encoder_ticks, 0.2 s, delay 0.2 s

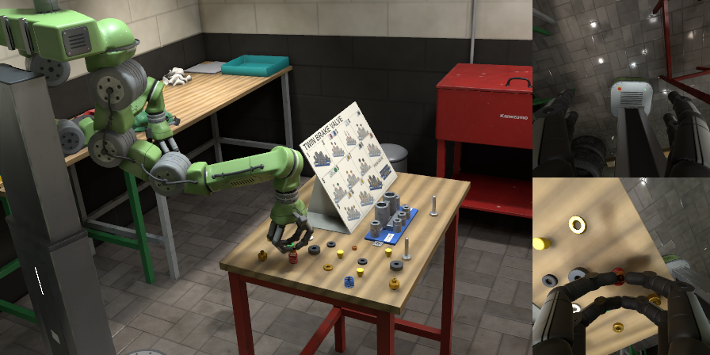R joints 54 -17 64 55 135 128 -82, 315 -523 45, 0 1 -100, -95 30 0, 8, tips 19 -12 131, 18 12 131, -18 6 130, -18 -6 130. L joints -16 -48 85 76 120 148 -134, 371 116 127, 0 0 -100, 0 -100 0, 126, tips 18 74 147, 18 -74 147, -18 -74 147, -18 74 147. Torso joints 794. Base. Camera -654 -1503 882, 62 67 -41, 71 -70 -9
2667,1849,2776,2675,3581,3502,1111,8,19,-12,131,18,12,131,-18,6,130,-18,-6,130,1871,1502,3015,2907,3415,3728,520,126,18,74,147,18,-74,147,-18,-74,147,-18,74,147,794,0,0,2048

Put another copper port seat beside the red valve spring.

2723,1964,2683,2600,3636,3406,1065,0,19,-7,128,18,5,127,-18,-1,127,-18,1,127,1873,1501,3016,2907,3415,3728,518,126,18,74,147,18,-74,147,-18,-74,147,-18,74,147,794,0,0,2048
